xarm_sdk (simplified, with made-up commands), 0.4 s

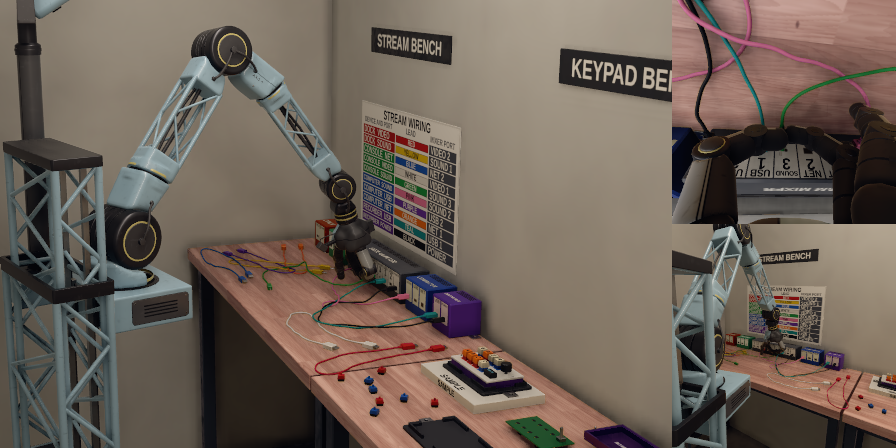R 745 -13 42, 31 -3 -95, 21 98 4, 0, tips 0 -8 150, 30 94 176, 0 11 162, -30 94 176. Base. Camera -899 -2158 818, 57 79 -23, 81 -58 1
arm.set_servo_cartesian([744.9, -13.3, 41.6, 177.6, 18.0, 167.2])
arm.set_gripper_position(0)
arm.move_thumb(0.0, -7.7, 149.7)
arm.move_index(30.3, 94.1, 176.3)
arm.move_middle(0.0, 10.7, 161.9)
arm.move_ring(-30.3, 94.2, 176.0)
base.move(0.0, 0.0, 0.0)

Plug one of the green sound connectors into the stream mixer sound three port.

arm.set_servo_cartesian([747.7, -5.0, 43.3, 177.5, 18.2, 167.3])
arm.move_thumb(0.0, -5.5, 153.1)
arm.move_index(30.3, 92.1, 177.1)
arm.move_middle(0.0, -3.2, 151.9)
arm.move_ring(-30.3, 92.5, 177.2)
